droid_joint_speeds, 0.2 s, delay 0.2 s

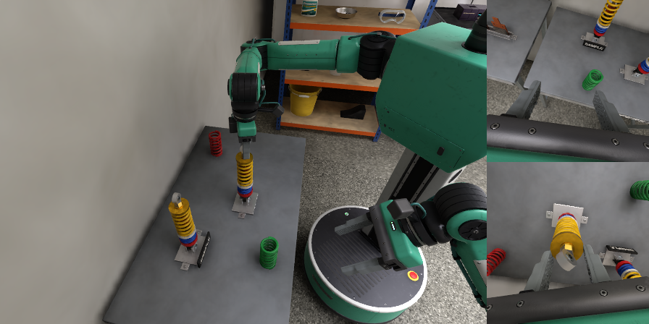R joints 77 53 -69 110 -95 102 -99, 549 -269 1030, 1 0 -100, 43 90 0, 44. L joints 38 28 -23 128 -132 96 15, 566 136 1076, 57 -43 -70, -61 -79 0, 76. Torso joints 657. Base. Camera 872 259 1584, -37 -61 -70, -85 53 -2

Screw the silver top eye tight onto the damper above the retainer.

[0.00, 0.01, 0.01, 0.01, 0.02, 0.00, -0.01, 0.96, 0.00, 0.00, 0.00, 0.00, 0.00, 0.00, 0.00, 0.31, 0.000, 0.000, 0.000, 0.00]
